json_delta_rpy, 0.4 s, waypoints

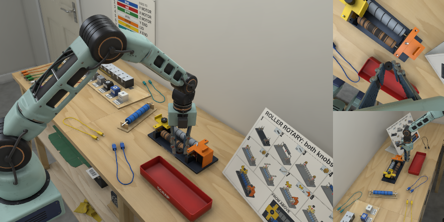R 562 -72 105, 0 0 -100, 79 -61 -1, 26. Base. Camera -72 -739 888, 54 63 -56, 77 -64 2

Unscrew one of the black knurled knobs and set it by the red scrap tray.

{"arm": {"position": {"x": -2.8, "y": 0.3, "z": -45.1}, "rotation": {"roll": -0.4, "pitch": -0.1, "yaw": -40.4}, "grip": 0.00}, "base": {"forward": 0.2, "left": -0.2, "turn_left": 0.0}}
